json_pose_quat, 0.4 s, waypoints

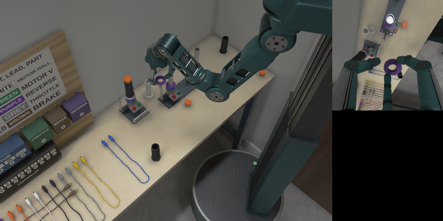R 471 -47 277, 0 1 -100, -74 67 0, 46, tips 0 -28 151, 28 16 152, -28 16 152. Base. Camera 210 829 1338, 15 -55 -82, -97 -24 -1
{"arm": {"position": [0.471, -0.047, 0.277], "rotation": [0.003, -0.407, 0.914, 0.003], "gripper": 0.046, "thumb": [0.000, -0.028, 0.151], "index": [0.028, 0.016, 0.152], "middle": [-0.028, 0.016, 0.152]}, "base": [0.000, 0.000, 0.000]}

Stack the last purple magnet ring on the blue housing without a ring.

{"arm": {"position": [0.414, -0.178, 0.265], "rotation": [0.000, -0.270, 0.963, 0.001], "gripper": 0.031, "thumb": [0.000, -0.027, 0.151], "index": [0.022, 0.012, 0.150], "middle": [-0.022, 0.013, 0.150]}}
